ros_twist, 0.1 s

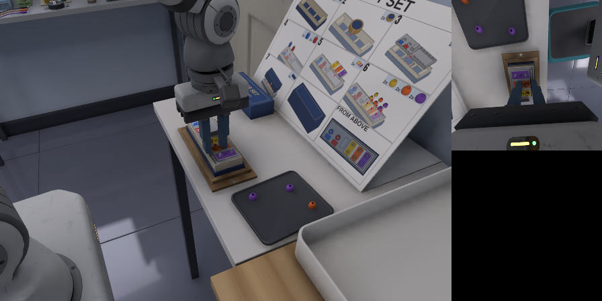R 412 102 53, 0 0 -100, -100 5 0, 20. Camera 225 -323 417, 34 69 -64, 89 -46 -2

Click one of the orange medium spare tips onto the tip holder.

twist: {linear: {x: 0.000, y: 0.000, z: 0.000}, angular: {x: 0.00, y: 0.00, z: 0.00}}
gripper: {position: 0.025}
